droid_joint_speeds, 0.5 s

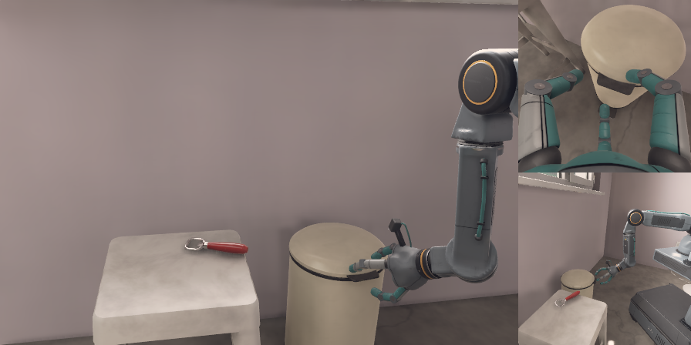R joints -55 82 107 141 77 -85, 336 512 386, 23 80 -56, 76 -50 -42, 71, tips 0 -43 147, 38 22 146, -38 22 146. Torso joints 261. Camera -537 225 959, 77 52 -36, 57 -82 3

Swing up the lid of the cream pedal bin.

[0.00, 0.02, -0.02, 0.00, -0.01, 0.00, 0.50, 0.000, 0.000, 0.000, 0.000, 0.000, 0.000, 0.000, 0.000, 0.000, 0.000]
